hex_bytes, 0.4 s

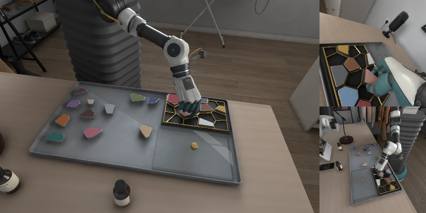R 132 508 505, 0 100 0, 45 0 -89, 19, tips 15 23 124, 15 70 125, 6 45 63, -10 43 56, -22 42 51. Base. Camera 544, 4 70 72, 100 -5 0

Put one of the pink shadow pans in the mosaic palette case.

8027FE819800800800CEC7F376581A7F089981D800800800800800800800800800800800800
